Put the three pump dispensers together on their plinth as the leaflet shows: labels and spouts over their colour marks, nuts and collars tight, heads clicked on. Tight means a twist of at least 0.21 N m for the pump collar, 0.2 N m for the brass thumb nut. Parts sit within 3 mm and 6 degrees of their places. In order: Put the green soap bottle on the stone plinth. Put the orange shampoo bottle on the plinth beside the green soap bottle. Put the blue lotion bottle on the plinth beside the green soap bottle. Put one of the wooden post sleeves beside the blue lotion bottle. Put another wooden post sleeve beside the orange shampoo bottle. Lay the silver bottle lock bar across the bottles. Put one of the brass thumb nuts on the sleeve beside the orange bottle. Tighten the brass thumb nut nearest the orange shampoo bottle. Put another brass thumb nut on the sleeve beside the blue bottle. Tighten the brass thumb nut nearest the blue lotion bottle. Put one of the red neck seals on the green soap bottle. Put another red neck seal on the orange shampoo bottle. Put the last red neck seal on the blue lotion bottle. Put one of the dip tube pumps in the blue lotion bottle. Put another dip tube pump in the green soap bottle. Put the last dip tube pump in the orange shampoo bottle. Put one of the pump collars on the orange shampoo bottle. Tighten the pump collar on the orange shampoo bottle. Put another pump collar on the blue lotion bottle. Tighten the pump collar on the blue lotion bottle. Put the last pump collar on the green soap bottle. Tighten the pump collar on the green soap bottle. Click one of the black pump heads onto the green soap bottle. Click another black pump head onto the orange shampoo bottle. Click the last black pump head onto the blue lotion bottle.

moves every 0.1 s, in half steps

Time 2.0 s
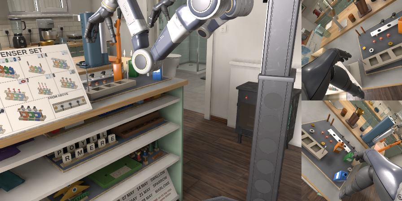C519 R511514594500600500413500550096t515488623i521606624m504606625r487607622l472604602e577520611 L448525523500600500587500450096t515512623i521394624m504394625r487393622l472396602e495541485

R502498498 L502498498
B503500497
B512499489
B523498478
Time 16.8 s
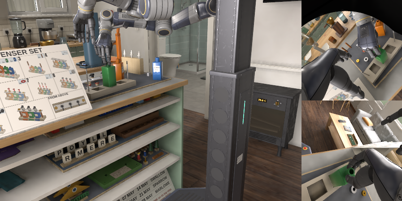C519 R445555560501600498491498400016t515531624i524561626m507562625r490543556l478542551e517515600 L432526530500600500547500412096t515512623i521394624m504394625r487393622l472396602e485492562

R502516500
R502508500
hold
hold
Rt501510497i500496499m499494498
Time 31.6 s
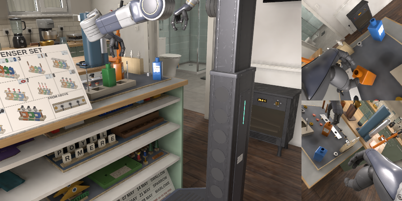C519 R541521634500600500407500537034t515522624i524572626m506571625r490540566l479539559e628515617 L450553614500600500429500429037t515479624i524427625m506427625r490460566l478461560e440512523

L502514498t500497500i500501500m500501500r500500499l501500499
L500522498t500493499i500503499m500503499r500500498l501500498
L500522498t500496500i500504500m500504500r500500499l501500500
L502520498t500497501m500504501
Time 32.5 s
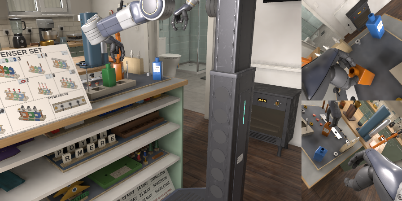C519 R541521634500600500407500537034t515522624i524572626m506571625r490540566l479539559e628515617 L450560614500600500429500429026t515473624i524432625m506433625r490460566l479461560e442516523

Lt500498501m500504501l500501500
Lt500498501i500503501m500504501r500500501l500500501
Lt500497500i500504500m500505500
Lt500495500i500505500m500506500
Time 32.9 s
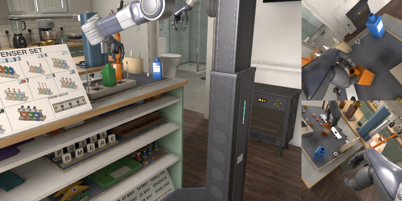C519 R542521634500600500407500537034t515522624i524572626m506571625r490540566l479539559e628515617 L450560614500600500429500429020t515471625i524436625m506437626r490460566l479461560e442516523

Lt499500500i500505500m500501500
Li500505500m500500499
Lt500495498i500501499m500504498r500500499l500500499
Lt501488497i499502499m500506498r500500497l500500498
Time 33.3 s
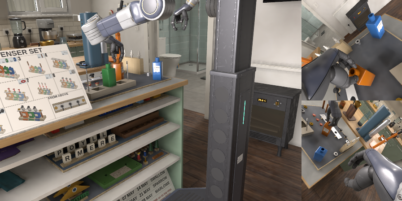C519 R542521634500600500407500537034t515522624i524572626m506571625r490540566l479539559e628515617 L450560614500600500429500429018t515472625i524440626m506438625r490460566l478461560e442516523

Li499501499l501500497
Lt501488497i499503499m500506498r500500497
Li499504498r500500497l501499497
Lm500507497r500500497
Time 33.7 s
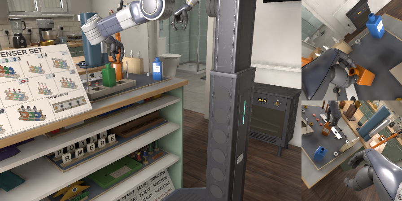C519 R541521634500600500407500537034t515522624i524572626m506571625r490540566l479539559e628515617 L450560614500600500429500429016t515469624i524439625m506438626r490460563l479461557e442516523

Li499504499r500500497l501499498
Lr500500497l500500498
hold
L502484496502498500500r500499497l500500498
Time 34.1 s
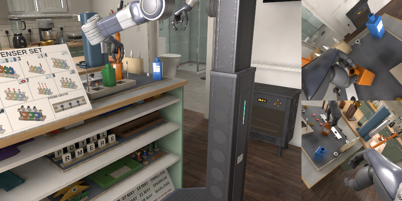C519 R541521634500600500407500537034t515522624i524572626m506571625r490540566l479539559e628515617 L450560614500600500429500429016t515469624i523439625m506438626r490460559l479460554e442516523

L501468494502496500500
L501456488500484500500e484480481
L502454482500470500500i500504499r499499499l500499498
L504462478500464500500
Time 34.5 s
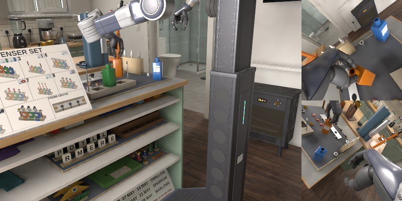C519 R541521634500600500407500537034t515522624i524572626m506571625r490540566l479539559e628515617 L450552613500600500438500421016t515469624i523439625m506438626r490459557l479460552e438513518

L504472476500462500500
L504478478500462500500t501487496i499505498m499508497r500499499l500499499
L504480478500462500500t501485496
L504484478500462500500i499506498m499509496r500499499
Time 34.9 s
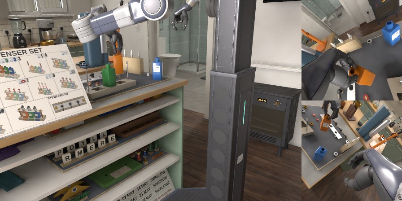C519 R541521634500600500407500537034t515522624i524572626m506571625r490540566l479539559e628515617 L451547608500600500463500407016t515469624i524439625m506438626r490458556l478458551e435512509

L504484478500462500500e489486469
L504486476500462500500e491486473
L504488476500462500500m500509497r500499500e492484475
L506490477500462498500
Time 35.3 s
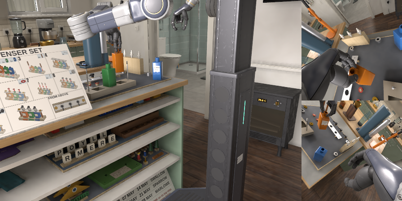C519 R541521634500600500407500537034t515522624i524572626m506571625r490540566l479539559e628515617 L452544604500600500488500401015t515469624i524439625m505438625r490457556l478458551e433509503

L504490478500462500500
L504490478500462500500
L504492478500462500500
L504492478500464500500
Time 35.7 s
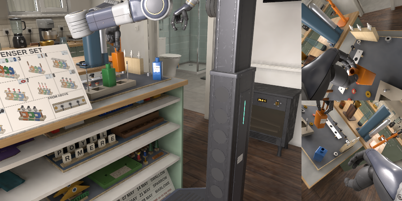C519 R541521634500600500407500537034t515522624i524572626m506571625r490540566l479539559e628515617 L453542599500600500520500402015t516469625i524439625m506438626r490457556l478458551e432507500

L504492478500464500500
L504492478500462500500
L506494477500462500500e499486508
L506494477500462500500e499484512
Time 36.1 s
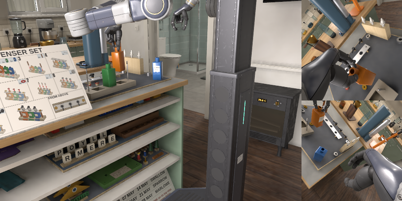C519 R541521634500600500407500537034t515522624i524572626m506571625r490540566l479539559e628515617 L453541595500600501546501411015t516469625i524439625m506438626r490457556l478458551e432505500

L504496478498462500500
L504496478498462500500
L504496478500462500500
L504498478500462500500
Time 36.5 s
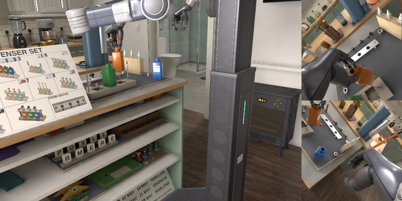C519 R541521634500600500407500537034t515522624i524572626m506571625r490540566l479539559e628515617 L454540590500600500570500428015t516469625i524439625m506438626r490457556l478458551e432504504

L506498477500462500500
L506498477500462500500e504490526
L504500478500464500500e504490522
L504500478498464500500e502476522
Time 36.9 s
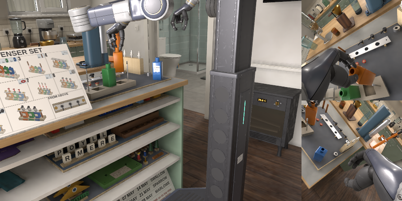C519 R541521634500600500407500537034t515522624i524572626m506571625r490540566l479539559e628515617 L455540586500600501587500451015t516469625i524439625m506438626r490457556l478458551e433503509

L504502478498462500500e502458524
L504502478500462500500e504446524
L504504478500462500500e506446520
L504506476500462500500e508452521
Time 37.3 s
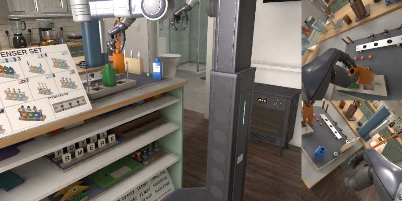C519 R541521634500600500407500537034t515522624i524572626m506571625r490540566l479539559e628515617 L456541581500600500598500478015t516469625i524439625m506438626r490457556l478458551e434493514

L504506478500462500500e508456519
L504508478500462500500e512458523
L504512478500462500500e514458523
L504520478500464500500e514462521
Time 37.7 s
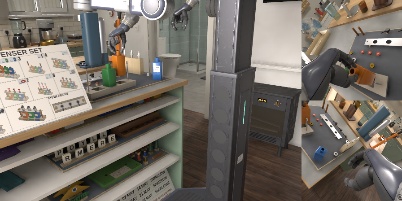C519 R541521634500600500407500537034t515522624i524572626m506571625r490540566l479539559e628515617 L456544577499600500600501507015t516469625i524439625m506438626r490457556l478458551e436483518

L504526478500466500500e516468523
L502528484500474500500e512476517
L501528490500486500500e509484513
L499518494500494500500e507490509
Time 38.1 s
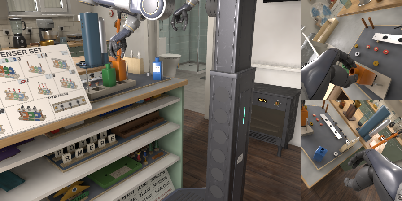C519 R542521634500600500407500537034t515522624i524572626m506571625r490540566l479539559e628515617 L457550574499600500597501526015t516469625i524439625m506438626r490457556l478458551e439478522

Lt500485496m500509496
hold
hold
L502498498498502498500
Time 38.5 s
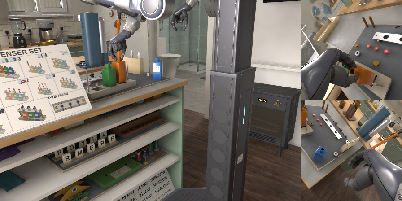C519 R541521634500600500407500537034t515522624i524572626m506571625r490540566l479539559e628515617 L457551574499600500596501527015t515469625i524439625m506438626r490457556l478458551e439477522

L502500500496502498500e507488507
L502500502496502498500e509480509
L502500502496504498500e509482507
L502506498498502498500e502494502
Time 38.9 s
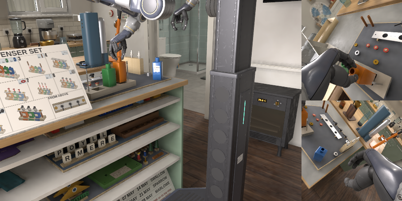C519 R541521634500600500407500537034t515522624i524572626m506571625r490540566l479539559e628515617 L457551574500600497597500524015t515469625i524439625m506438626r490457556l478458551e441474524

L500512498
L500516496
L500518496
L500518498
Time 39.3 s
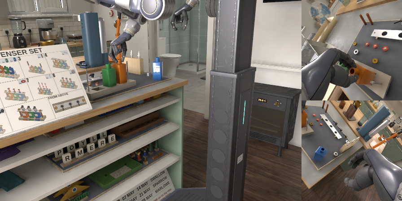C519 R541521634500600500407500537034t515522624i524572626m506571625r490540566l479539559e628515617 L457555574501600497597500524015t515469625i524439625m506438626r490457556l478458551e441476524

L500516498
hold
L502502496
hold
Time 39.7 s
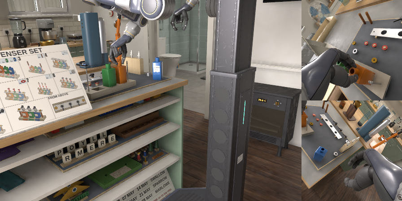C519 R542521634500600500407500537034t515522624i524572626m506571625r490540566l479539559e628515617 L457557574501600497597500524015t515469625i524439625m506438626r490457556l478458551e441477525

hold
R506502503500502500500
R515506513500504500500
R529512527500508500500
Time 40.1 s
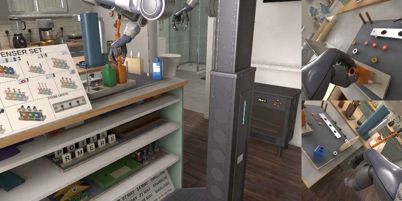C519 R542521635500600500408500538034t515522624i524572626m506571625r490540566l479539559e629516616 L457557574501600497597500524015t515469625i524439625m506438626r490457556l478458551e441477525

R538518539502512500500
R542520544502514500500
R542518542500514500500e519516472
R533514533500510500500
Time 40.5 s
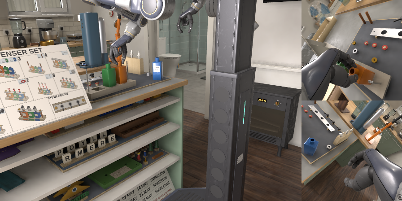C519 R552526645500600500412500547034t515522624i524572626m506571625r490540566l479539559e633521610 L457557574501600497597500524015t515469625i524439625m506438626r490457556l478458551e441477525

R520508518500506500500
R507504505
Lt500489497i499504499m500508497
R500498498 Lt500496499i500501500m500503499
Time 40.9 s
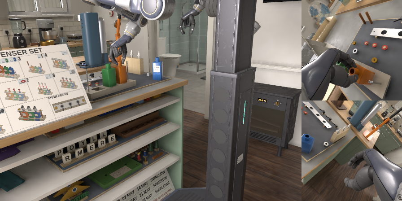C519 R554527648500600500413500550034t515522624i524572626m506571625r490540566l479539559e633522608 L457557574501600497597500524016t515469625i524439625m506438626r490457556l478458551e441477525

Lt500501500i500499500m500499500
Lt500502500i500498500m500498500
L500498498t500503500i500497500m500497500
R500498496 L500484498t500504500i500496500m500496500
L502468498t500507499i500492500m500492499r500502503l500502504
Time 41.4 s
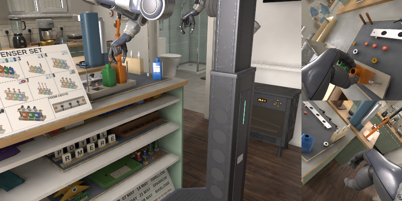C519 R554527648500600500413500550034t515522624i524572626m506571625r490540566l479539559e633522608 L457555575501600497597500524024t515474625i524435625m506434626r490457556l478458551e441477525

L513462507500504500500r500501503l500501503e508476503
L528462519500508500500t500501500i500497500m500498500r500502506l501502506e516478519
L552474539502514500500t500503500i500496500m500497500r500501504l501501503e526490540
L572488555502520500500l500500502e538506561
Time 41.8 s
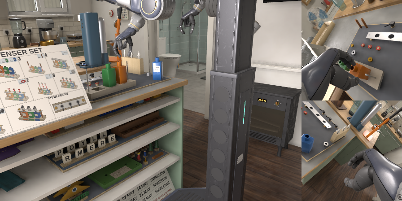C519 R554527648500600500413500550034t515522624i524572626m506571625r490540566l479539559e633522608 L464548579501600497598500519033t515477624i524430625m506429626r490459562l479461556e444473529

L580498563502524500500r500500502l500500502e547512568
L583504564502524500500r500500502e551512565
L582508562502524500500r500500502e554514563
L582508560502524500500r500500502l500500502e558514559
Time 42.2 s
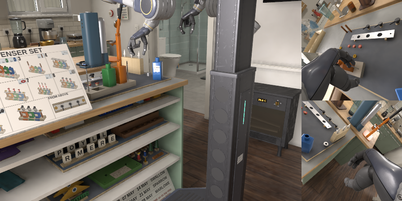C519 R554527648500600500413500550034t515522624i524572626m506571625r490540566l479539559e633522608 L484549596500600498600499498038t515480624i524427625m506427625r490459564l478461558e455476543

L580510561504524500500e560520555
L580512563504524500500e563520550
L578512561502522500500r500501501l501500501e567516546
L571510553502520500500e562516538
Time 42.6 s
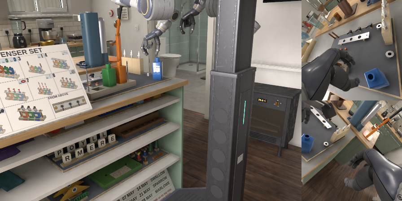C519 R554527648500600500413500550034t515522624i524572626m506571625r490540566l479539559e633522608 L501552610500600499598500481038t515480624i524427625m506427625r490460566l479461560e470479555

L554508539502516500500e547512526
L534506523502512500500
L515502509
hold
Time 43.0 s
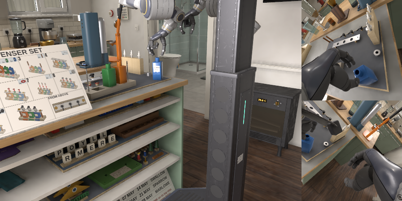C519 R554527648500600500413500550034t515522624i524572626m506571625r490540566l479539559e633522608 L508553615500600499597500474038t515480624i524427625m506427625r490460566l479461560e477481559

hold
hold
L500506498502500500500t500497500i500503500m500503500
L500516498t500496500i499502500m500502500l500500499
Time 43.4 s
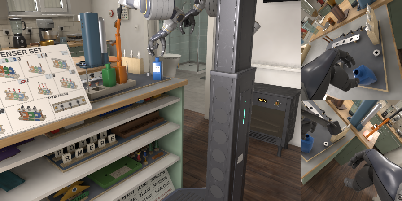C519 R554527648500600500413500550034t515522624i524572626m506571625r490540566l479539559e633522608 L508555615500600500597500474036t515478624i524428625m506428625r490460566l479461560e477482559

L500522498t500497500i500503500m500502500l500501500
L500522498t500497500m500502500l500500499
L500520498i500503500m500503500l500500501
L502516496t500498500i500501500m500502500l500499500
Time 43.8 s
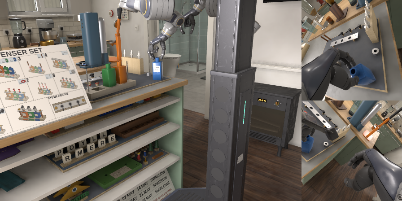C519 R554527648500600500413500550034t515522624i524572626m506571625r490540566l479539559e633522608 L508560615500600500597500474030t515475624i524431625m506431625r490460566l479461560e477485559

L502508496t500492499i499504500m500504499r500499498l500500498
L500502498502500500500t500499500i500501500m500501500r500499500l500500499
Lt500494499i500503499m500503499r500500499
Lt500501500i500501500m501500500r500500501l500500501
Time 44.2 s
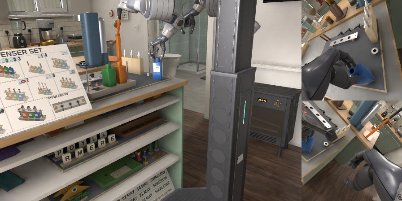C519 R554527648500600500413500550034t515522624i524572626m506571625r490540566l479539559e633522608 L508560615500600501597500474022t515471624i524434625m506433625r490460565l478461559e477486559

L500498496t500495499i500503499m500503499r500500499l501500500
Lt500498501i500503501m500503501r500500501l500500501
hold
Lt500504501i500503501m500499501
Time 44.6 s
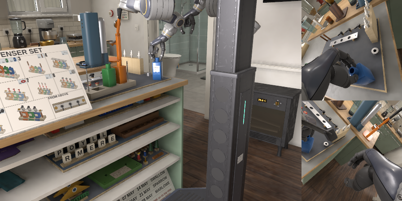C519 R554527648500600500413500550034t515522624i524572626m506571625r490540566l479539559e633522608 L508560615500600501597500474019t515470625i524436626m506436626r490460566l478461560e477486559

Li500506500m500498500
Li500506500
Lt500497499i500502499m500501499
Lt500492498i500502499m500504499r500500499l501500499
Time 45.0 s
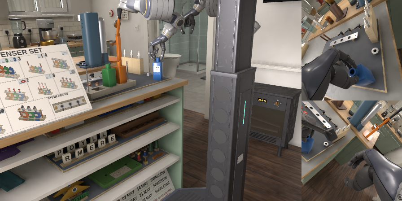C519 R554527648500600500413500550034t515522624i524572626m506571625r490540566l479539559e633522608 L508560615500600501597500474021t515473625i524440626m506434625r490460566l478461560e477486559

Lt500490498r500500497l501500497
Lt500493499i499503499
Lt501494499i499504498m500503499r500500497
Lt501493499i499505498m500504499r500500497l500500498
Lt501491498l501500498
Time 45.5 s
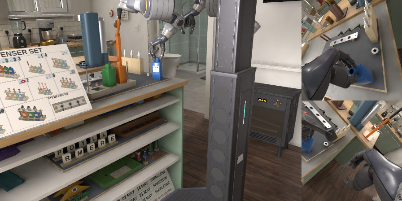C519 R554527648500600500413500550034t515522624i524572626m506571625r490540566l479539559e633522608 L508560615500600501597500474016t515469624i524440625m506437625r490460562l479461556e477486559

Li499505499r500500497l501499498
L500496496i499506499m500504499r500500497l501499498
L500482496m500505498l500500498
L495464492500504500500i499506498r500499497l500500498
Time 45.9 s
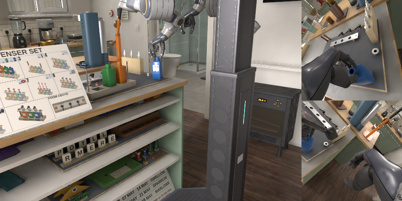C519 R554527648500600500413500550034t515522624i524572626m506571625r490540566l479539559e633522608 L508558615500600501597500474016t515469624i524440626m506437625r491460559l479460553e477485559

L480442478500514500500e466456477
L462426461500526500500t502490497l500499498e442436457
L451424450500532500500t502488497i499506498r499499499
L447432447500536500500t502487496i499507498m499506498
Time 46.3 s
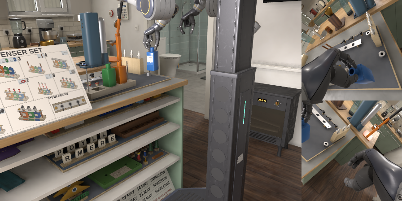C519 R554527648500600500413500550034t515522624i524572626m506571625r490540566l479539559e633522608 L499543607500600501590500455016t515469624i524440625m506437625r490459557l479459551e465473550

L446440445498538500500t502486496r499499499l500499499
L447446447498538500500r500499499e419482411
L447450447500538500500e419510407
L447454447500538500500e422520401
